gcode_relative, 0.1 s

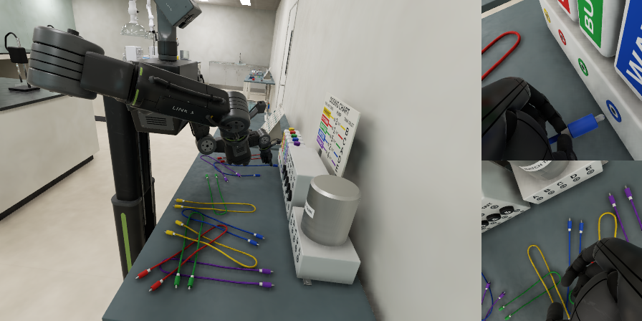R 328 -254 364, -24 92 -32, 43 -19 -88, 11, tips 14 23 91, 15 56 92, 5 37 62, -8 34 55, -18 33 50. L 504 358 36, 36 -29 -89, -1 -95 31, 0, tips 14 -32 91, 16 -46 92, 5 -38 53, -9 -36 47, -18 -35 43. Base. Camera 353 -918 628, -2 91 -41, 99 6 9

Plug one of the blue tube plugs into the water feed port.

T2 G91 G1 X3.7 Y-0.1 Z0.3 A0.1 B-0.3 C0.3 S0.0
